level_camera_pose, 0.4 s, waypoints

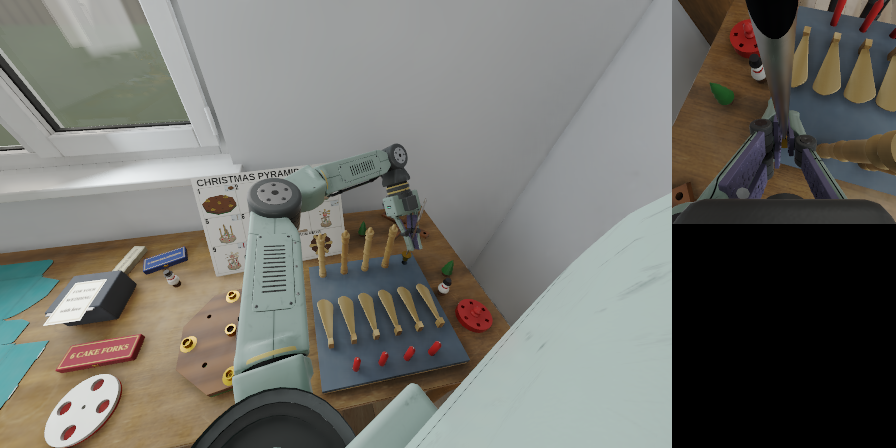R 217 478 429, 28 76 -59, -91 1 -42, 4. Base. Head -35 43. Camera 597, 0 68 73, 100 0 0
R554620357528576441409501458004 B500500500 E500500

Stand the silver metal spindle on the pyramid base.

R551601346528576441409501458000
